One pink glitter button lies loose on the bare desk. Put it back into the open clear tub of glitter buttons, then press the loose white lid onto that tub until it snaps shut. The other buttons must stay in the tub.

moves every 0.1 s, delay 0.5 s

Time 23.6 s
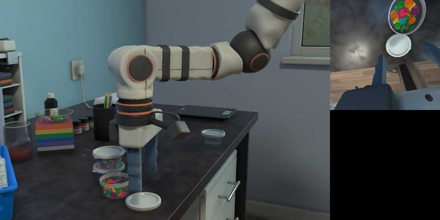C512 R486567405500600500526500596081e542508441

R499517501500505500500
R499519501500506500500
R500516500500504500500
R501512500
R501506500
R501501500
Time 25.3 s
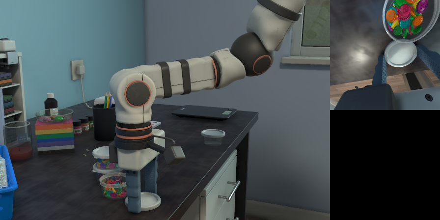C512 R485578406500600500534500594068e542510438

R504488497
R506480496
R507475495
R502479498500502500500
R494486504500505500500
R481493512500508499500
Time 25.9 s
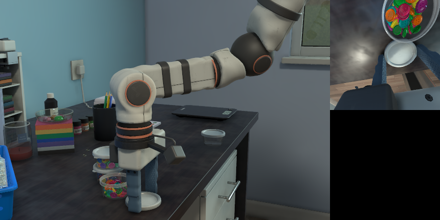C512 R485577406500600500535500594067e543510438

R471498518500511499500
R467500521500513500500
R470500520500512501500
R479499515501509501500
R488499508501505501500
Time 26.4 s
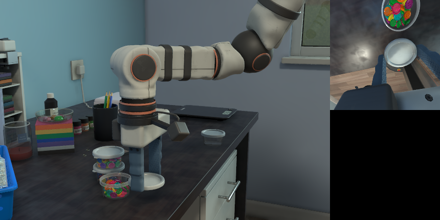C512 R486567406500600500538500592067e542508442

R495499503
R498499501500501501500
hold
hold
hold
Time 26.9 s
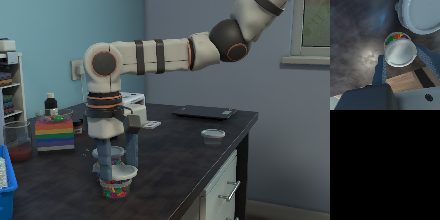C512 R471567416501600499556500583067e532503441

hold
hold
R501500498
hold
hold
hold
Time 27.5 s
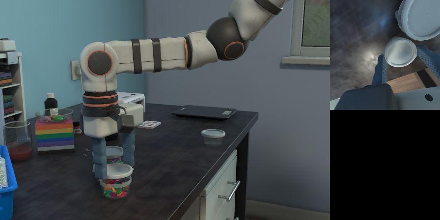C512 R469566417500600500558500582067e531502441

R500503500
R500506500
R501506500
R501506500
R501506499
R501504499501500500510
R501504500501500500507
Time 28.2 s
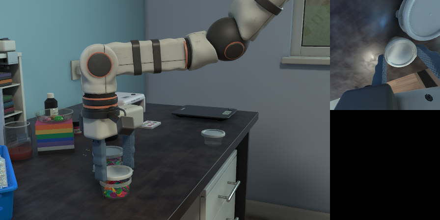C512 R469568417500600500558500582067e531502440

hold
hold
hold
hold
hold
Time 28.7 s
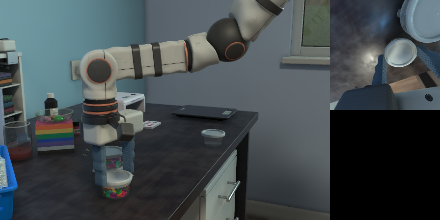C512 R469570416500600500558500582071e530503439

hold
R500493499
R501488500500500500460
R506490507500500500460
R512494514500500500460
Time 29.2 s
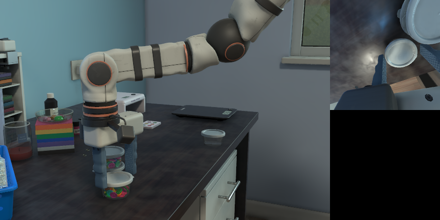C512 R469571417500600500558500582075e531503439

R513496516500500500460
R510498513500500500462
R506500507
hold
hold
hold
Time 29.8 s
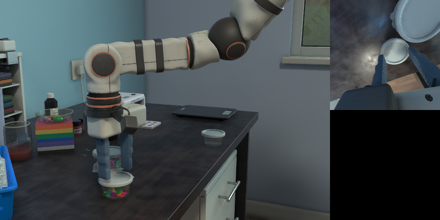C512 R471567420500600500558500582038e533502444

hold
hold
R501503500
R501506500
R501507499
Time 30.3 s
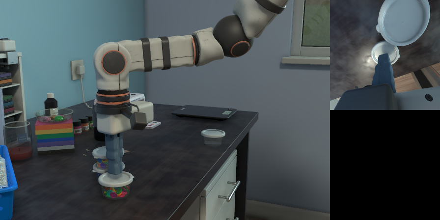C512 R474567423500600500558500582000e535501448

R501507499
R500507500
R500506500500500500500
R500509500
R500510500
R500510500
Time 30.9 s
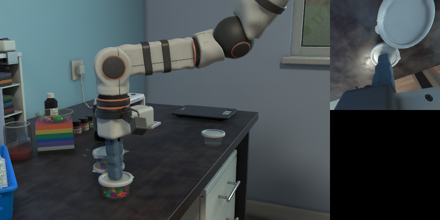C512 R474569424500600500558500582000e535502447

hold
hold
hold
hold
hold
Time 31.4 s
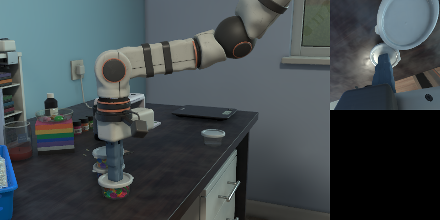C512 R474570423499600500558500582000e535502446

hold
hold
hold
R501504500
R501496500500500499540
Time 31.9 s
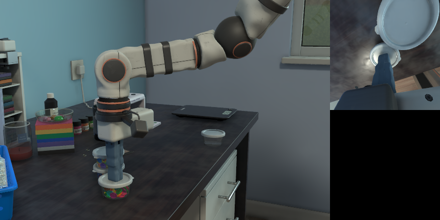C512 R474570423499600500558501582000e534502446

R503481498500500499540
R507466495500500500540
R512461492500500500540
R515464489500500500540
R513474491500500500540
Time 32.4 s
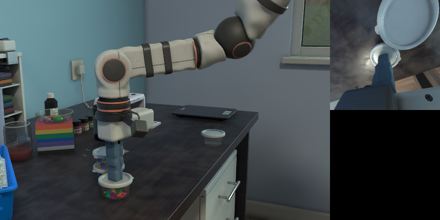C512 R474570423500600500558500582000e535502447

R508485494500500499540
R504493497500499499520
hold
R501499499500500500500
hold
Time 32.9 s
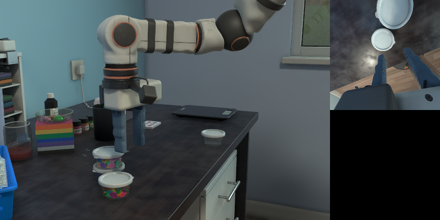C512 R479553420499600500558500581053e536498453

hold
hold
hold
hold
hold
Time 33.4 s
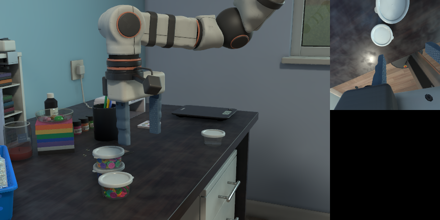C512 R480550419500600500558500582085e536497455

hold
hold
hold
hold
hold
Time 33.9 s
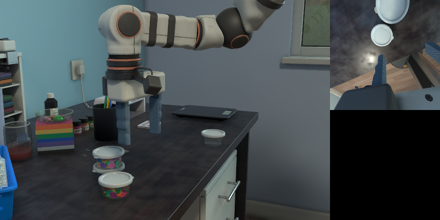C512 R480550419500600500558500582085e536497455

hold
hold
hold
hold
hold
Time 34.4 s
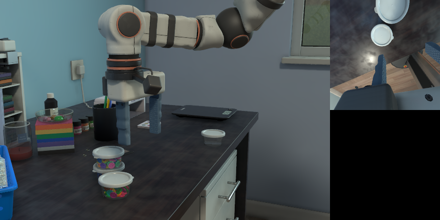C512 R480550419500600500558500582085e536497455

hold
hold
hold
hold
hold
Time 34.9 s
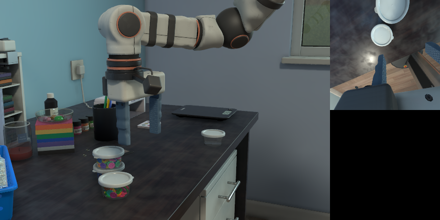C512 R480550419500600500558500582085e536497455

done
